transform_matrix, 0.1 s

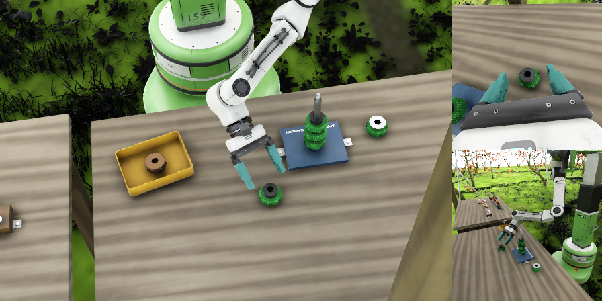R 885 47 71, 77 29 -57, 35 -94 0, 80. Base. Camera 1765 -123 1522, -56 5 -83, 18 98 -6
matrix: 0.533 0.354 0.769 0.885 0.206 -0.935 0.289 0.047 0.821 0.004 -0.571 0.071; gripper: 0.080
base: 0.000 0.000 0.000

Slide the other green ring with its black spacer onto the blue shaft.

matrix: 0.533 0.355 0.768 0.896 0.206 -0.935 0.289 0.052 0.821 0.004 -0.571 0.051
